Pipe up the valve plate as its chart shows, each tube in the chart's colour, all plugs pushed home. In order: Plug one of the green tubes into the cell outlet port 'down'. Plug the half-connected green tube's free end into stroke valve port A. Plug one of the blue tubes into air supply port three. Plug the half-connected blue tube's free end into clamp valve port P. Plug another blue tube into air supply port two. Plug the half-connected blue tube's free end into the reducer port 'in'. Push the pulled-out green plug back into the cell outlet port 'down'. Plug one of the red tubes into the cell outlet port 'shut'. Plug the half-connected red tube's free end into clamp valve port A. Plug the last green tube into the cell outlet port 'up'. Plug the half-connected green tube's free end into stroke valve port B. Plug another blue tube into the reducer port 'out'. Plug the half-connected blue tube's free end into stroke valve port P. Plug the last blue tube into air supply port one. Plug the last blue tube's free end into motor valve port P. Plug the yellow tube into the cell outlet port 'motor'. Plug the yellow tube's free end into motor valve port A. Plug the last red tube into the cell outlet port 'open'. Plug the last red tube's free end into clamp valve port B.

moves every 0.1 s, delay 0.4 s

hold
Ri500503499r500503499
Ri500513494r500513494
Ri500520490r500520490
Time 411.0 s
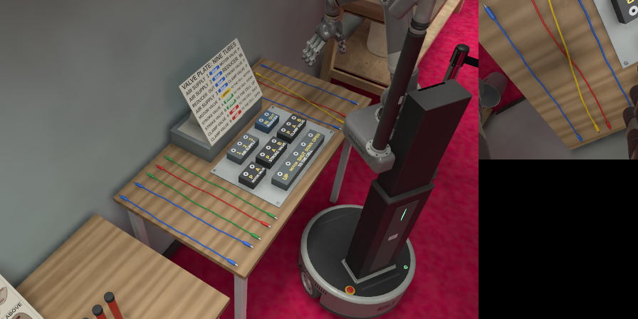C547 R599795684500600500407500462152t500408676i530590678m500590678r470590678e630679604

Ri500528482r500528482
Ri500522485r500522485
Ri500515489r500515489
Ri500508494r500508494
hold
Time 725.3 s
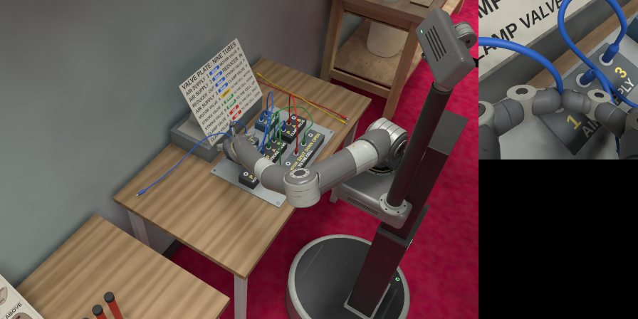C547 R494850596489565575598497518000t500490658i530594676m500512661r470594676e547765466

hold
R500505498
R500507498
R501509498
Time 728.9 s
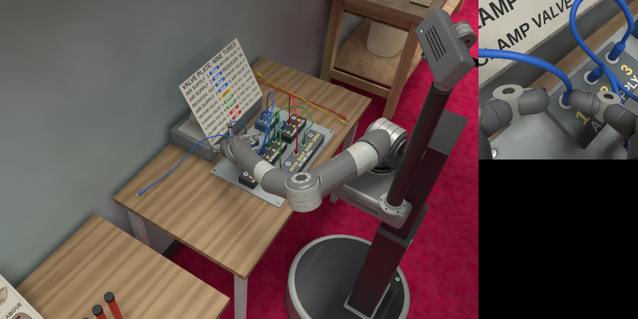C547 R489848592488565575598498518019t500479658i530625657m500521661r470628654e549767463

R483488478500501501500
R490493485r500499501
R495496492r500499501
R498498497
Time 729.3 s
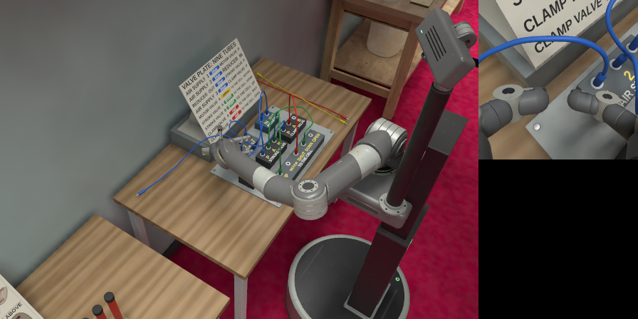C547 R478840578486565575598501518017t500479658i530625657m500519661r470628654e554769457

hold
hold
hold
Rr500501499
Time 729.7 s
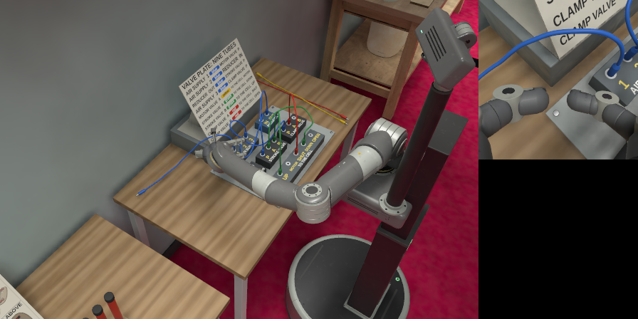C547 R474837573485565575598501518017t500479658i530625657m500519661r470625657e555770456

hold
R500496499499502500500
R501487500498502500500
R501479501497501500500
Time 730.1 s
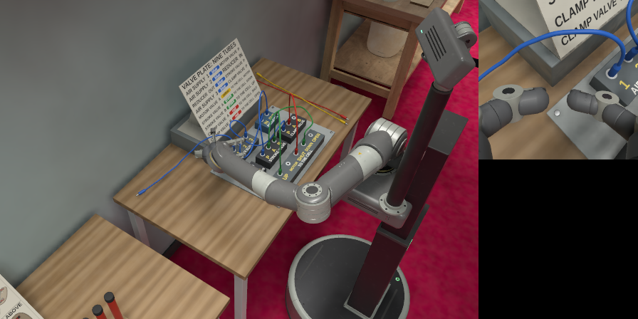C547 R474837573485565575598501518017t500479658i530625657m500519661r470624657e555770456

R502474503497501499500
R502475503497501499500
R501481502r500500501
R501488502499500500500
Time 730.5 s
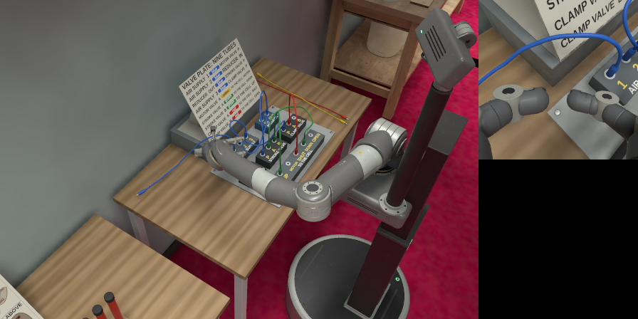C547 R474832573486566573598502517017t500479658i530625657m500519661r470625656e555765457

R501495501
hold
hold
hold
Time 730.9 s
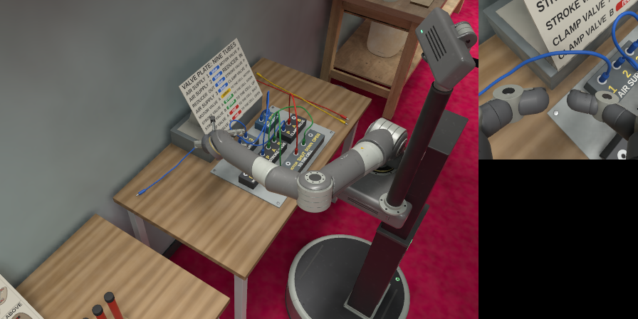C547 R474823574486569571599502517017t500479658i530625657m500519661r470626656e554757458

hold
B502500504
B507500515
B515500529
R498500499 B522501543
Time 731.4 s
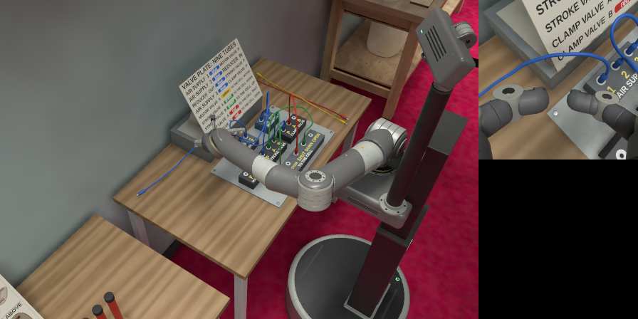C547 R474823574487569571599502517017t500479658i530625657m500519661r470624658e554757458

R498501499 B527501555
B531502562
B534502568
R500500499 B536502570
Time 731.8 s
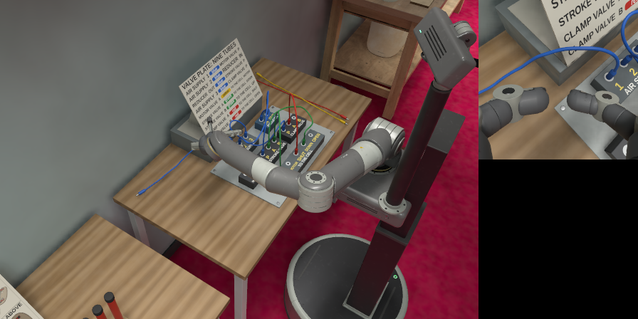C547 R467823566482569570597502523017t500479658i530625657m500519661r470624658e554757455

B536502569
B534502567
B530502561
B525502550
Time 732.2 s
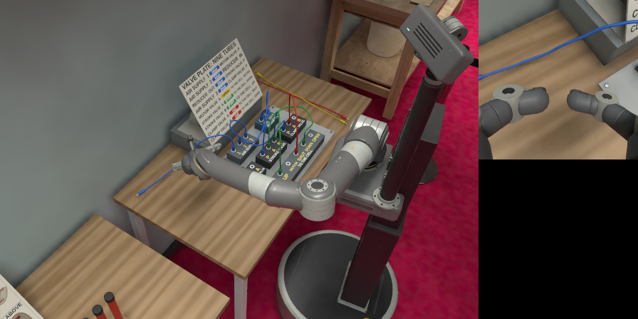C547 R448823539469569565591502542017t500479658i530625657m500519661r470624658e556757447

B519501537
R500499502 B513501524
hold
R500500502
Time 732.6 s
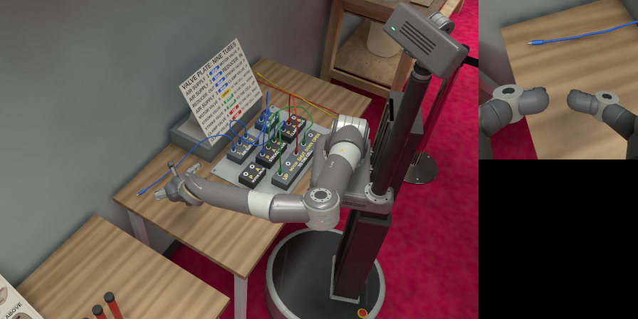C547 R435823508456569558581502559017t500479658i530625657m500519661r470624658e559758439

hold
hold
R500500500
hold
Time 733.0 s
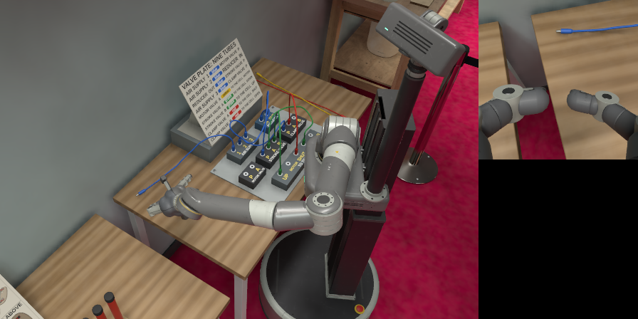C547 R432823499453569555577502563017t500479658i530625657m500519661r470624658e559757438

hold
hold
R511503497496504497500
R523506495491508493500
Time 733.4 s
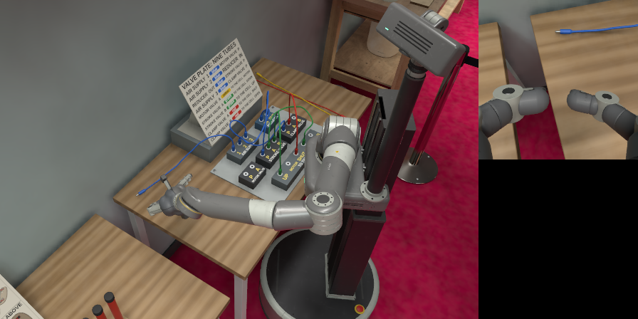C547 R432823499453569555577502563017t500479658i530625657m500519661r470624658e559757438

R532507493487512491500
R538509492484516489500
R540512493482517489500
R537514499481518490500
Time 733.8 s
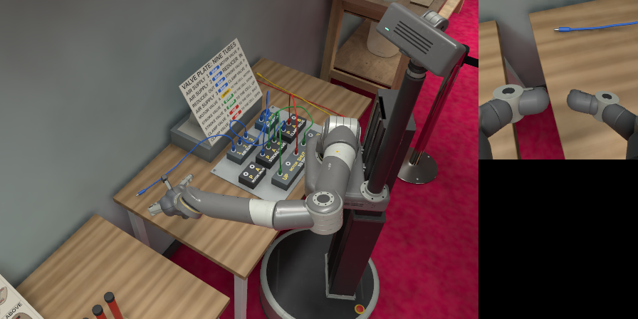C547 R435824498458573554580502560017t500479658i530625657m500519661r470624658e559754439

R524516511481519492500
R508518524481520493500
R488515532481521494500
R474510535482522496500
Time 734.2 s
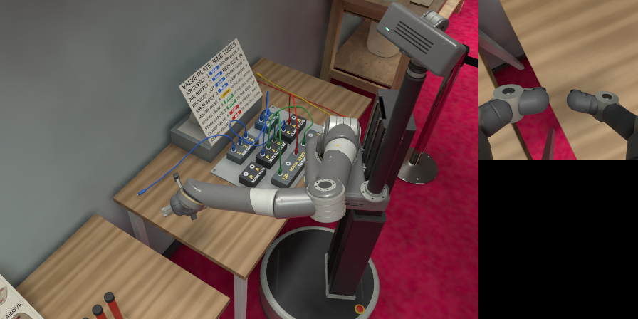C547 R452829495480589541592503540017t500479658i530625657m500519661r470624658e558741442

R466507535483523499500
R464505535485523501500
R462505536487524502500
R461506537488525503500
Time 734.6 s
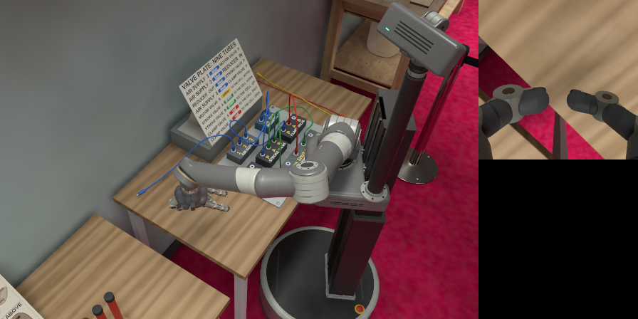C547 R453836504497598518600501509017t500479658i530625657m500519661r470624658e536735455

R459507539491525503500
R457507540494525504500
R457508540496524504500
R458507538497522503500
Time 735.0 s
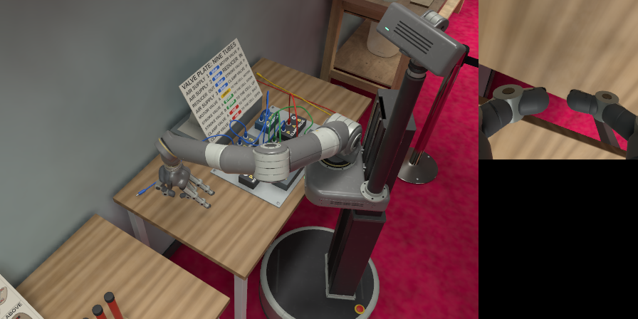C547 R437839519499600497596500472017t500479658i530625657m500519661r470624658e515739474

R462506534498518502500
R468506529500512502500
R476504522500506502500
R483503515
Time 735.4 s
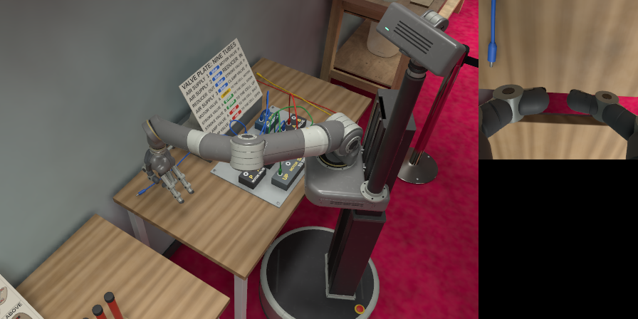C547 R418842537493599490579499439017t500479658i530625657m500519661r470624658e501749492

R491502508501500501500
hold
hold
hold
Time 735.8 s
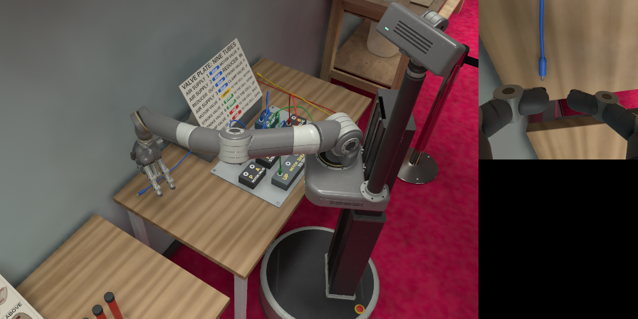C547 R406844548491599490568499427017t500479658i530625657m500519661r470624658e494757505

R498513501496500502500e498508504
R497527502492501505500
R496539503489501507500
R496541503487501508500
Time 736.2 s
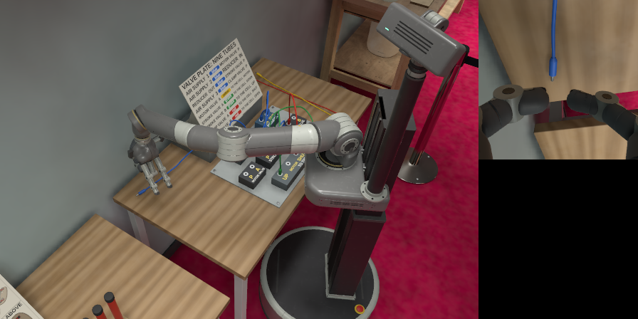C547 R404844549490599491568500427017t500479658i530625657m500519661r470624658e494757505

R498540502489501507500
R499534501492501505500
R500526500
R500517501
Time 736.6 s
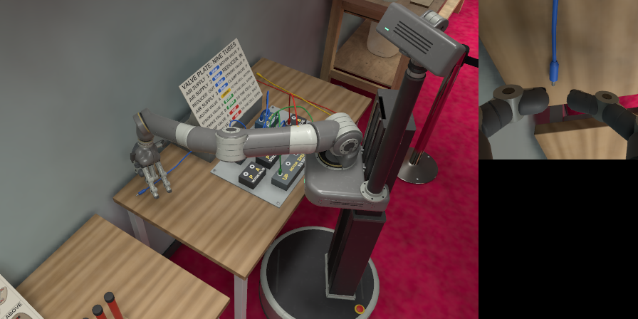C547 R403857550483596478568496427017t500479658i530625657m500519661r470624658e492763512

R500508500
hold
hold
Rt500503501m500495500
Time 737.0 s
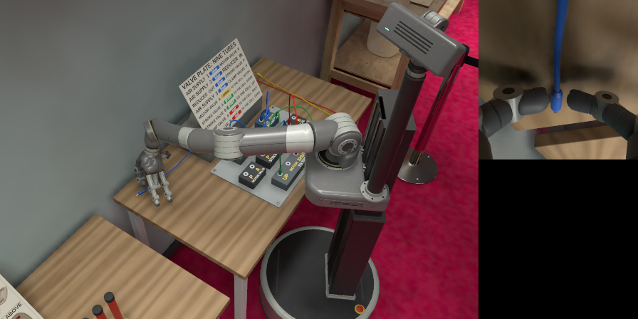C547 R402870550477593470567492426017t500479658i530625657m500519661r470624658e491769517

R501502499499500500500t500504501
Rm500494500
Rt500504501m500494500
Rt500503500m500494499
